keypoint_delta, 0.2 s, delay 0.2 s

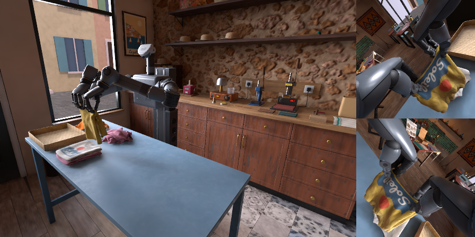R -553 265 1049, 1 100 -1, -31 -1 -95, 3, tips 16 34 124, 24 54 126, 6 54 126, -13 49 121. L -467 266 982, -1 100 0, 86 0 51, 2, tips 18 -36 124, 24 -55 126, 6 -53 125, -13 -48 121. Base. Camera 562, 1 30 95, 100 -2 0

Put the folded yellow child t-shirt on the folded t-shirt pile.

R496503507502500498505501507t506538482i498474488m500486493r501499500 L499503505499499501507500506t504462482i498526488m500511494r500500500 B500500500
